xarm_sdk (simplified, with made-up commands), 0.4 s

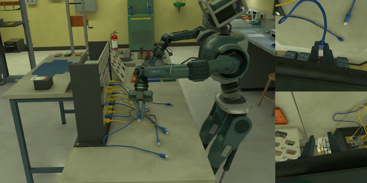R 421 -369 1055, 56 15 -81, -26 97 0, 35. L 504 367 1011, 8 45 -89, -99 16 0, 13. Base. Camera 495 1583 1615, 1 -93 -37, -100 0 -3
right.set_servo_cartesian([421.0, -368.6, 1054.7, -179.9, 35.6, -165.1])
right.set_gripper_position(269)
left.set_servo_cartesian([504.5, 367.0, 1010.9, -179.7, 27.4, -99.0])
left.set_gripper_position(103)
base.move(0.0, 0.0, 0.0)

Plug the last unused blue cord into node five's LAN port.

right.set_servo_cartesian([421.0, -368.8, 1055.4, -179.9, 35.7, -165.1])
left.set_servo_cartesian([534.1, 299.4, 1031.8, -179.3, 27.2, -128.0])
left.set_gripper_position(0)
base.move(0.2, 0.0, 0.0)
